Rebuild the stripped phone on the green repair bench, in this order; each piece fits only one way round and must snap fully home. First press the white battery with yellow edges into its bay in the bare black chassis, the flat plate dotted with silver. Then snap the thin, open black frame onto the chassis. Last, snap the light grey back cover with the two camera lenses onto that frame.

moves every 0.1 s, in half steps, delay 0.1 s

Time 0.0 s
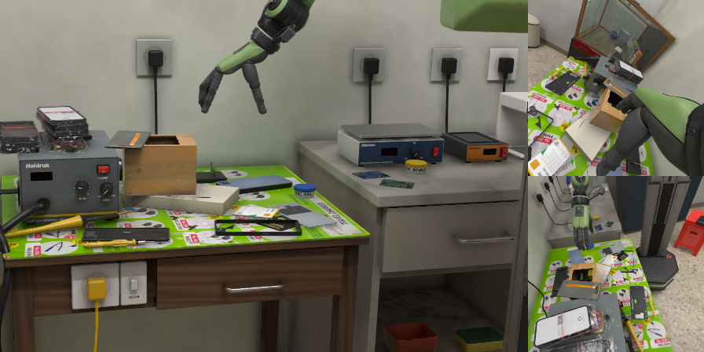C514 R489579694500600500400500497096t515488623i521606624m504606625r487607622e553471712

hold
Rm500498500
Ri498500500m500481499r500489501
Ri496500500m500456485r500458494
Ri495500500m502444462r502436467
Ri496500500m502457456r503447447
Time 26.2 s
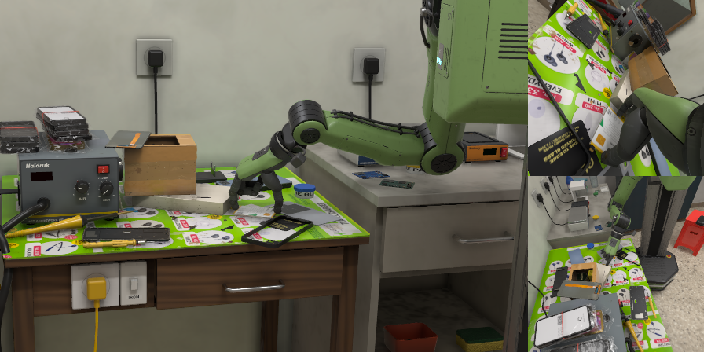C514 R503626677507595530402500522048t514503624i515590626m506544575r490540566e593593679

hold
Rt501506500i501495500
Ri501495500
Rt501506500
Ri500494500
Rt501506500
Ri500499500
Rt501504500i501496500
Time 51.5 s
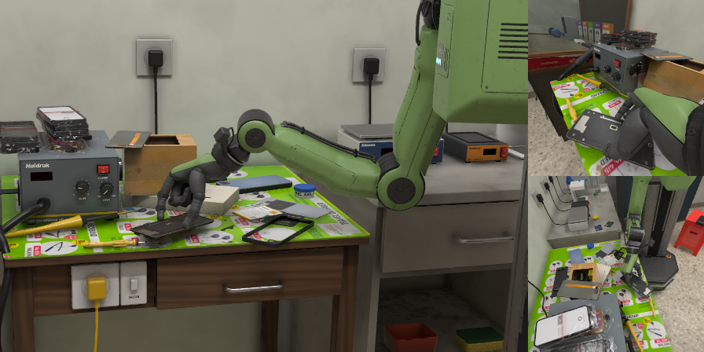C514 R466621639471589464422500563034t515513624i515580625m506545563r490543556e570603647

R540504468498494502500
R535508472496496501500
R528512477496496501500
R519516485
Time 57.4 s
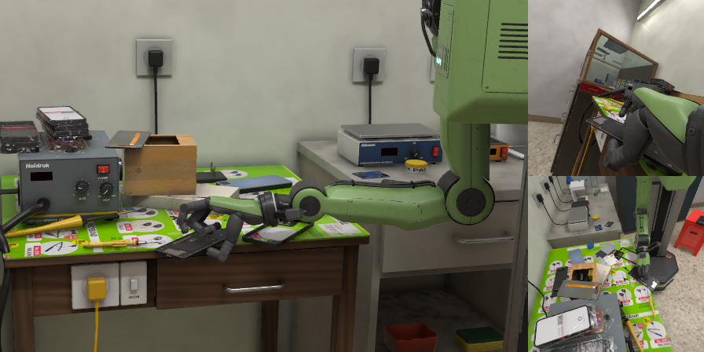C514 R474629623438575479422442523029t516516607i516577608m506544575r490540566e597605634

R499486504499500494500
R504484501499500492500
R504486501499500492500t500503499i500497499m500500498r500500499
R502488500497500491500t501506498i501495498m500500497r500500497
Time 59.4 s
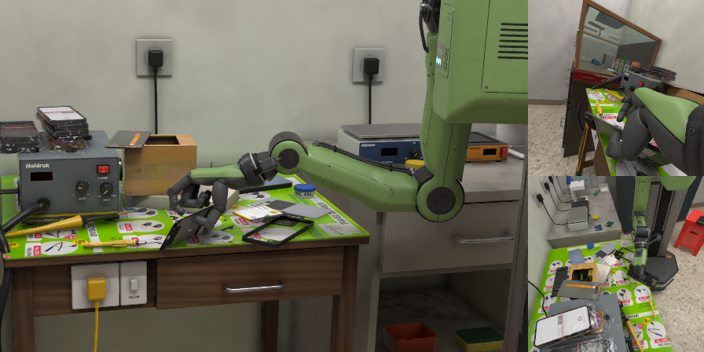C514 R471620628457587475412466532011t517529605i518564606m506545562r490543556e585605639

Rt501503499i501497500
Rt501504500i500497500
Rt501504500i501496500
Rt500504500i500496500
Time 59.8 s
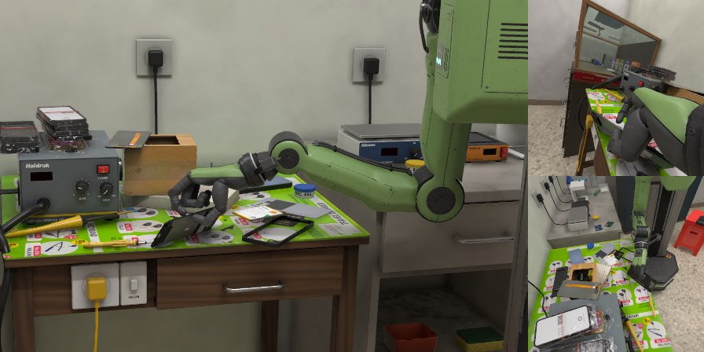C514 R471620628457587475412466532003t518534604i519560605m506545562r490543556e585605639

Rt500504499i500496500
Rt500504499i500497500
Rt500504499i500497500
Ri500497499
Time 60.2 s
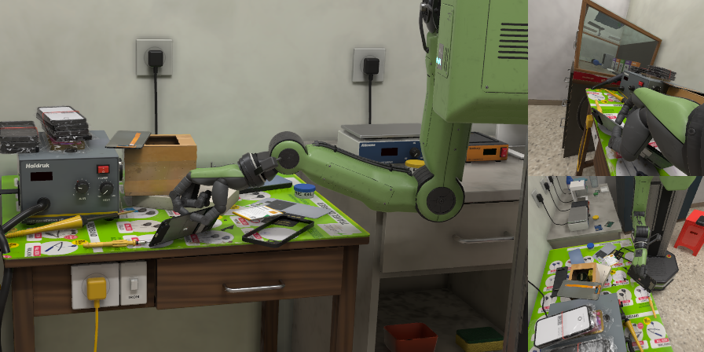C514 R471620628457587475412466532000t518538604i519556606m506545562r490543556e585605639

Rt501504499i501496499
R497494504499502496500t501505498
R492482513498506486500i501496498
R484474520496508477500i501495498
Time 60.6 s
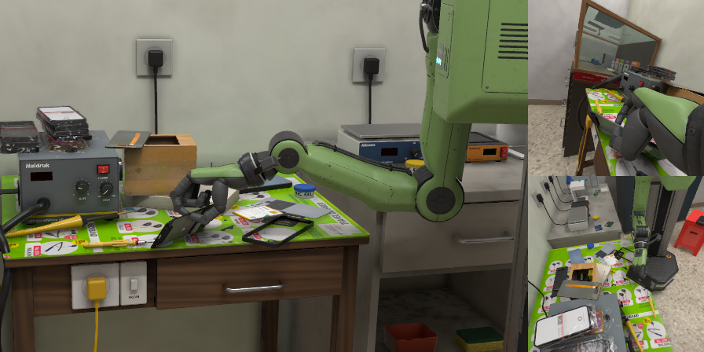C514 R471619628458587474412467533000t518540605i519555606m506545562r490543556e584605639

R482472521494512477500
R483472526494514479500
R485474530493518481500t500505498
R488480534491520482500t501505498i500495498
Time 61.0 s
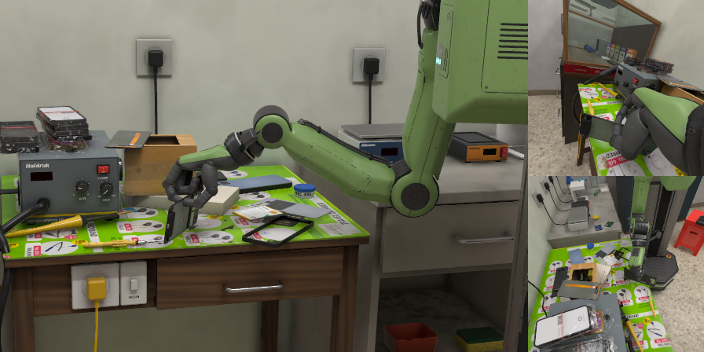C514 R468614633470592474411483541000t518541604i520554606m506545562r490543556e573604643

R493490539491524482500
R495498540493522481500
R494506533498518477500
R492514525499512471500
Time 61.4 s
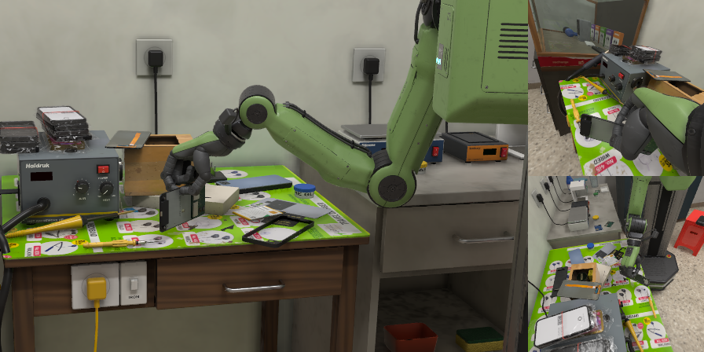C514 R467612639477593472416496555000t517541605i519553607m506545562r490543556e564601648

R489518514502504468500
R486520510502498466500
R482520509502496464500
R480518511502496466500
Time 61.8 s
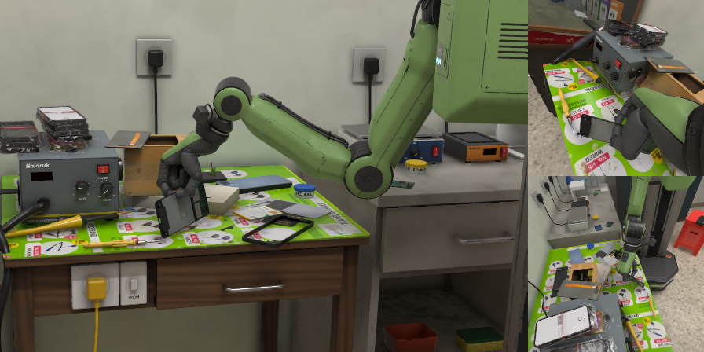C514 R465616644499596473422516560000t517541605i519553607m506545562r490543556e552597648

R480518513503496472500
R480518513501496482500
R481518515503498492500
R483520515502500502500t501503499i501496498
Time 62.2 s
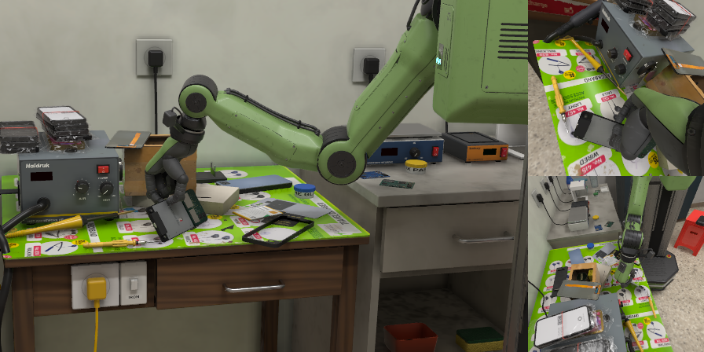C514 R462619646519595475425531558000t518541605i519554607m506545562r490543556e541590647

R485522516502500511500t500501500i500499499
R487522514503502517500t500498500i500500499
R490524512502504523500t500497500i500501498
R490522508501504529500
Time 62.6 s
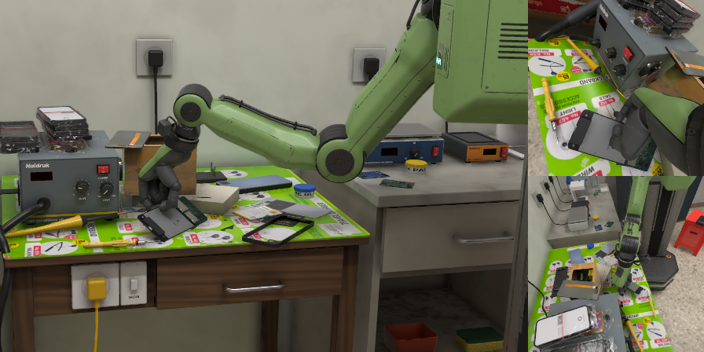C514 R458623649517596476424528558000t518540604i518557609m506545562r490543556e541591648

R493520507499502528500
R495514503500502522500t501498502
R498508502500502512500t500498503i501496496
Rt500497504i501494496
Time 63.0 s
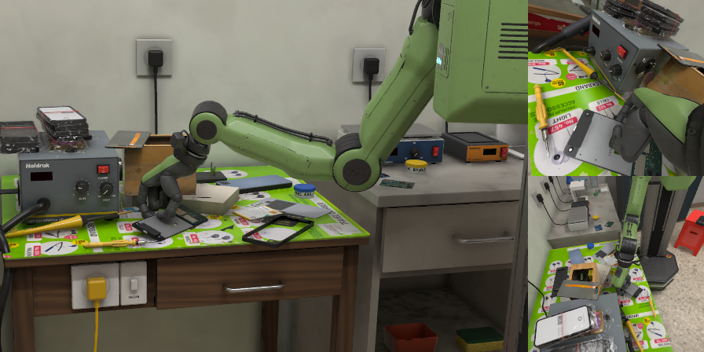C514 R455628651497597476421512560000t518539602i518561610m506545562r490543556e549595650

R500500500500500502500t500497504i501493495
Rt500499503i501496497m500500501
Rt500500501i500501501m500499505r500498505
Ri499503502m500499507r500497506
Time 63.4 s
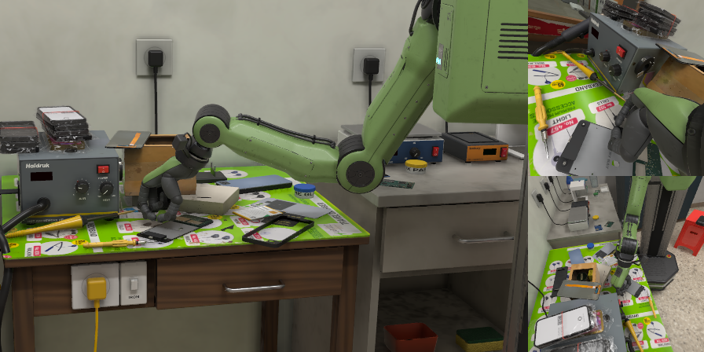C514 R455628651495597476421511560000t518535606i519555606m506545562r490543556e550596650

R502498500t500497500i499506502m500499504r500498508
R508482501t499488501i498513501m500498504r500499506
R518464501502502502500t499490501i499507501m500499504
R538458503501504506500t499492500i499508500m500500506r500500502
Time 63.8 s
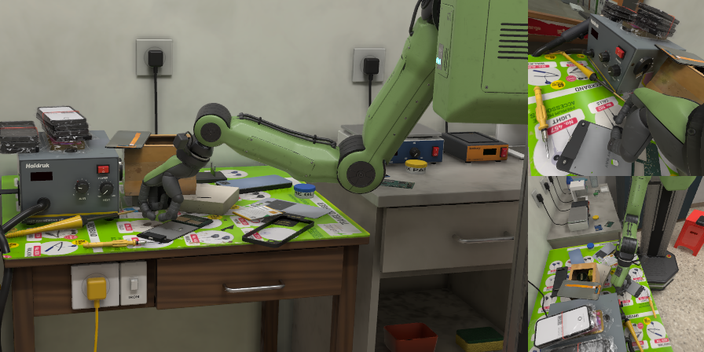C514 R456627651494597476421510561005t518532607i518562608m506543568r490540564e551596650

R559460502503504509500t499489501i499512500
R567462501503504509500t498484508i498516508
R567464501503504509500t497486508i498513508
R559470502503504509500i499508507
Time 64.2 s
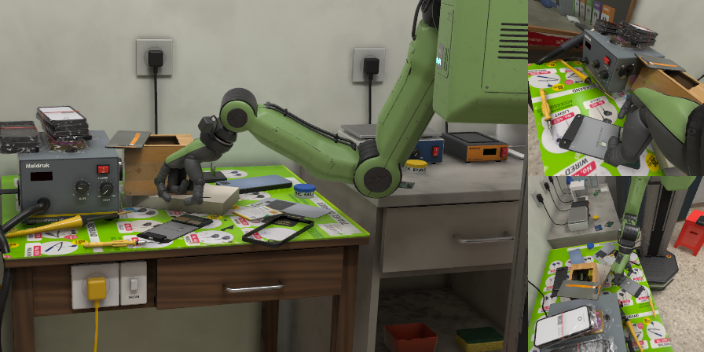C514 R467618652488597478422505563027t516518610i516577610m506543574r490540566e561599654

R547476500501502506500t500497502i500503502
R527486499
R508496499500500500500
hold
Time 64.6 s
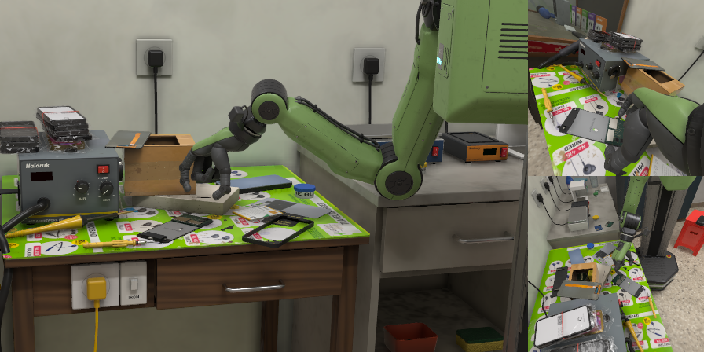C514 R477613652483596479423500564039t515509616i515584617m506543574r490540566e570600658

hold
hold
Rt500498501i499502502
Rt501492506i499509507
Rt500485508i500516508
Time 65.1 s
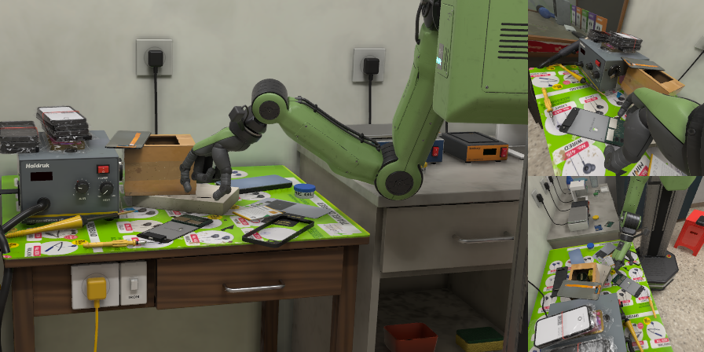C514 R477613652483596479423500564041t515509616i515586618m506543574r490540566e570600658

Rt500483506i501517504
Rt498487502
Rt500494500
Rt500496499
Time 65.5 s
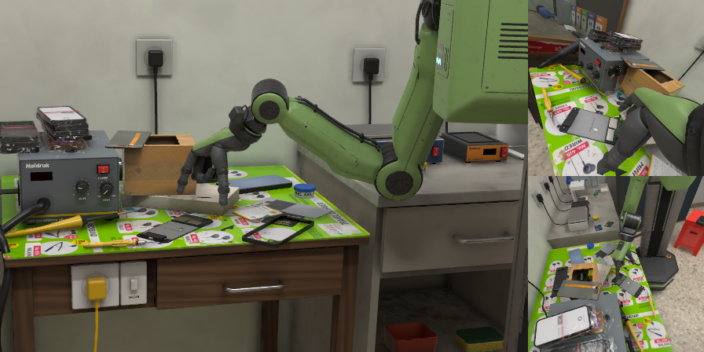C514 R477613652483596479423500564069t515490624i515604624m506543574r490540566e569600658

Ri500501500
hold
hold
hold
R521498518503506496500t500511502i500495502
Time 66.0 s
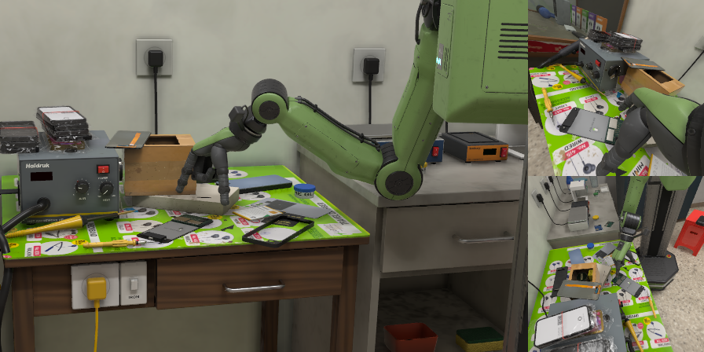C514 R476613652483596479423500564072t515488623i515606624m506543574r490540566e569600658

R542498536505512493500t500517502i500489502
R556498550508516491500t500516501i500489501
R563498556510518490500t500511500i500487500
R565498556512518488500t500510500i500489500
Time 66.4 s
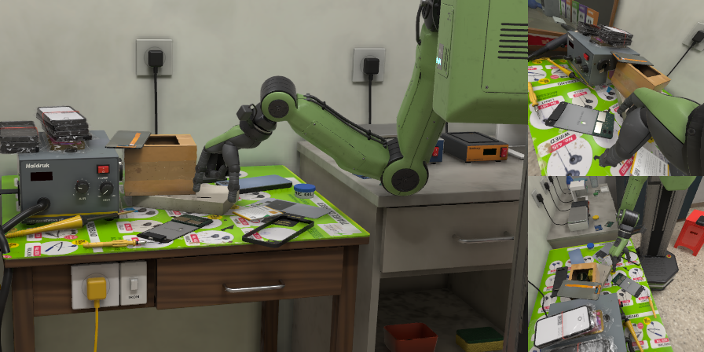C514 R484613659485598484429501570052t515502625i515596626m506543574r490540566e574599664

R565500556512518488500t500507500i500488500
R562506553512518488500i500498500
R555516548510516490500t500508499i500495500m500500498r500500499
R537530533t500499500i500499500m500501500r500500501
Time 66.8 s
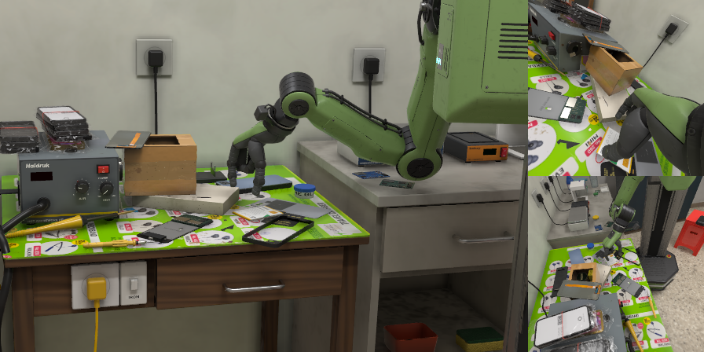C514 R498613671492599494439500579037t515511625i515583625m506543574r490540566e583594677

R519540518t500503500i500493500m500500499r500500499
R507528507t500498500i500499500m500500501r500500501
R502510502
R500500500500500500500
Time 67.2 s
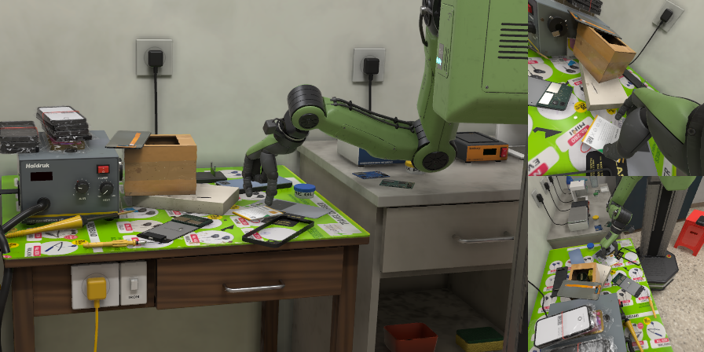C514 R504620676494600496442500581032t515514624i515579626m506544574r490540565e590592681

hold
hold
hold
R502518500497500506500
R504534501494500509500
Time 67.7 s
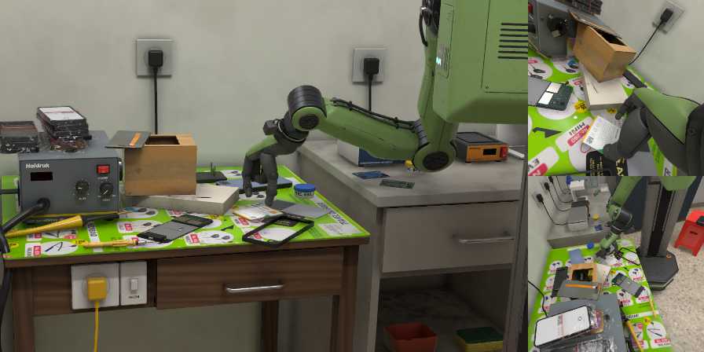C514 R504620676494600496442500581034t515513624i515581626m506543574r490540566e590592681

R504532501495500507500
R502522500
R500512500498500502500
hold
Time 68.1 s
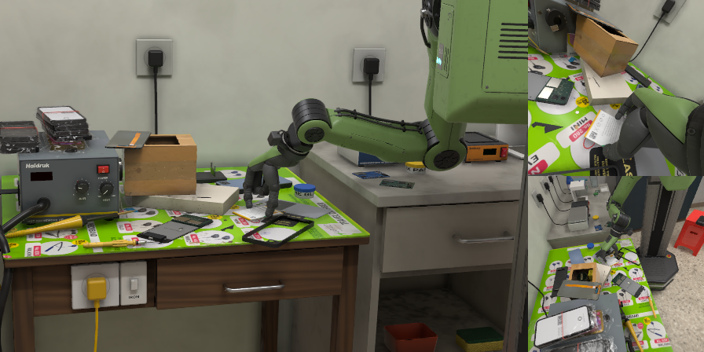C514 R504626676489599492442500581034t515513624i515581625m506543574r490540566e594591682

R500504502500500500500
R500504502i500499500
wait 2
Ri500496500
Ri500490500
Rt500506500i500495500r500500499
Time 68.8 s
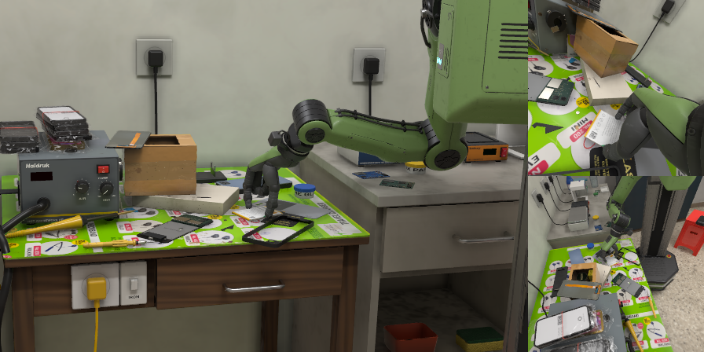C514 R504626676489599492441500581034t515513624i515580625m506543574r490540566e595591682

Rt500511499i501491499m500500497r500500497
Rt500513499i501491499
Rt500513499i501489499m500500497r500500497
Rt500514498i501488498m500500497r500500497
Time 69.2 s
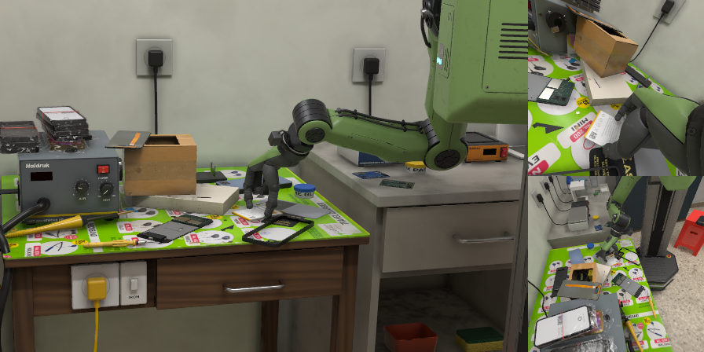C514 R504626676489599492441500581031t515514624i515578625m506544572r490540564e595591682

Rt500512498i501487498m500500497
Rt500513498i501486498m500500497r500500497
Rm500500497r500500497
Rt501513498m500500497
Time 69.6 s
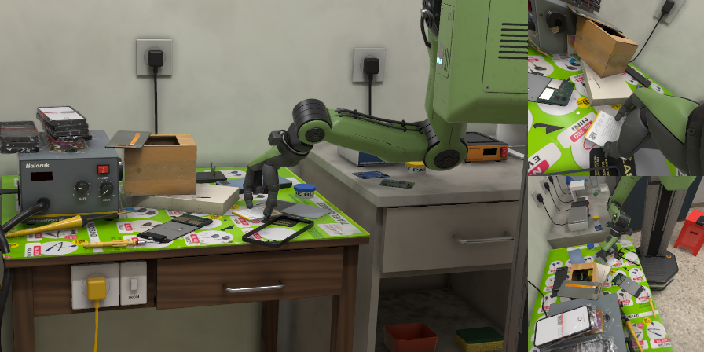C514 R504626676489599492441500581028t515517624i515578625m506544569r490540561e595591682

Rm500500497r500501497
hold
R502504502i502487498m500501498
R500500502500502500500t500512498i501488498m500501498r500501499
R500496500500504500500
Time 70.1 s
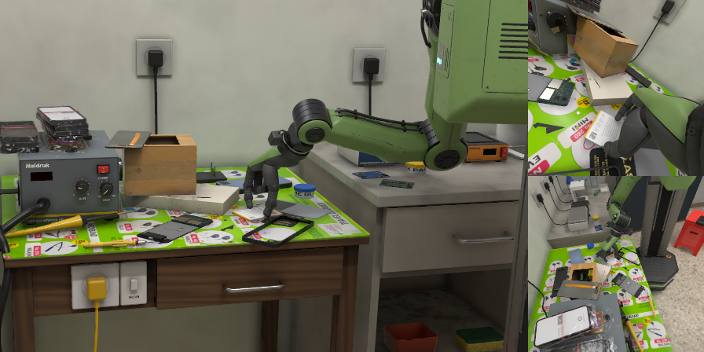C514 R504626676489599492441500581028t516517624i515578625m506544565r490541557e595591682

R500492500500504500500t500511498r500502499
R500490500t500511499
hold
hold
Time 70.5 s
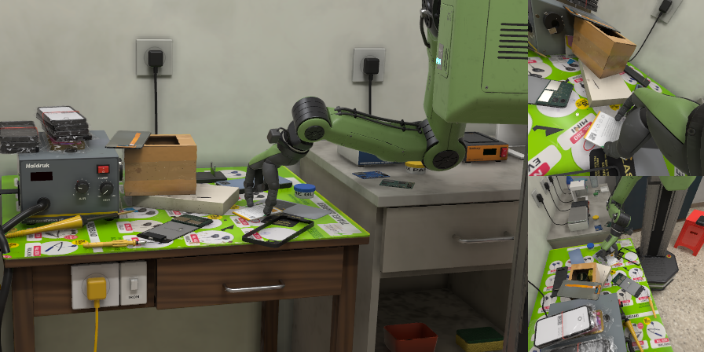C514 R504624676489599492443500582029t515517624i515577625m506545563r490543556e594591682

hold
hold
R495478491500502502500
R490460478498502502500
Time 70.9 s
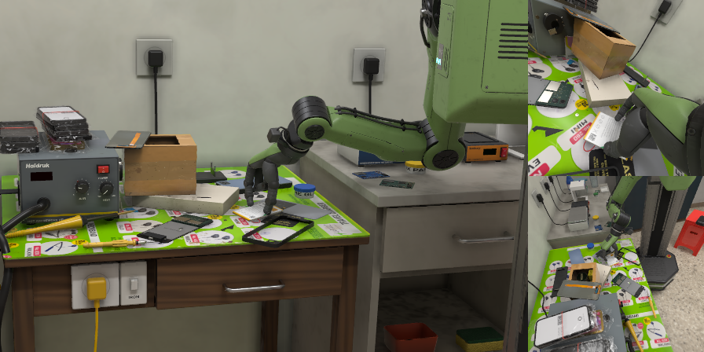C514 R504624676489599492443500582029t515517625i515577625m506545563r490543556e594591682

R474460461498492502500
R458470448495480503500
R446480440495472503500
R438490438495470503500
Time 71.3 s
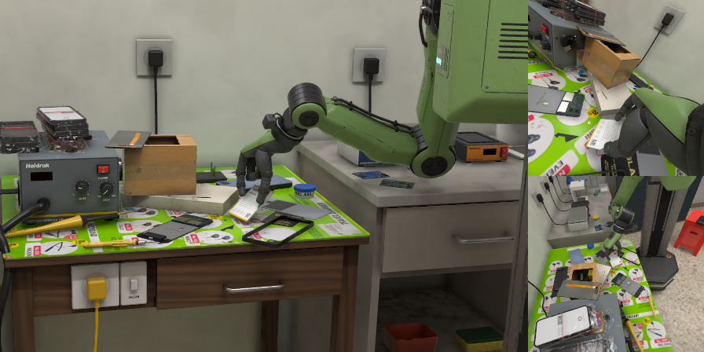C514 R499617669487599489438501579029t515517625i515577625m506545563r490543556e587595676

R429496443497472504500
R421498450497476504500i501490498
R418500455497478504500
R418502459498480502500
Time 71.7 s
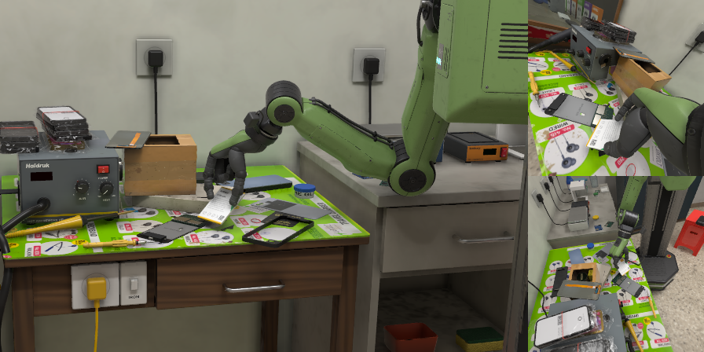C514 R484615656488598484423501564029t515517625i515577625m506545563r490543556e575600662

R419504462498482502500
R427510465499482504500
R452524475499488504500
R476536488498494502500
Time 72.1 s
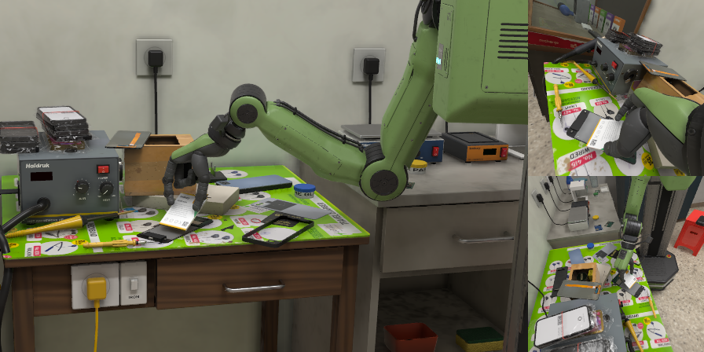C514 R466617648489598482415501553029t515517625i515577625m506545563r490543556e561599652

R492526497
hold
Rt501508499i501493500
R500500500t499496501i499503502m500499511r500497510
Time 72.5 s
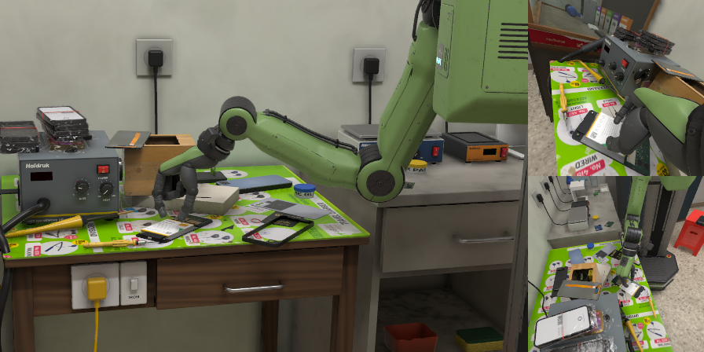C514 R463621646489598481414501550015t515526623i516568623m506545563r490543556e560599649

Rm500499508r500498507
Rt499493501r500499506
Ri500503500m500500502r500500504
R496500501500502500500t500490500i500510500m500500502r500499503
